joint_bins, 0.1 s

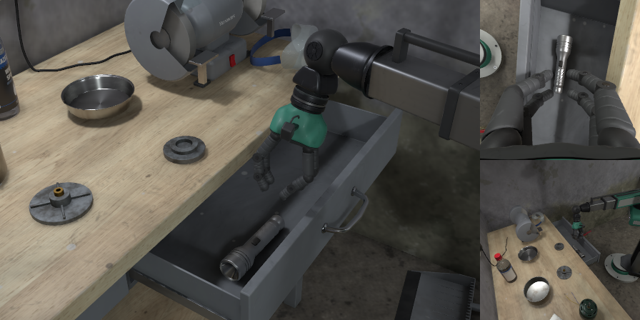R joints -35 73 109 22 -87 -23, 549 465 872, -17 34 -93, 55 81 19, 20, tips 18 -18 147, 18 18 147, -18 20 146, -18 -19 146. Torso joints 770. Camera -236 654 1509, 80 -12 -59, -16 -99 -1

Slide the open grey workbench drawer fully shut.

129 124 124 126 130 114 30 128 128 128 128 128 128 128 126 128 128 130 128 128
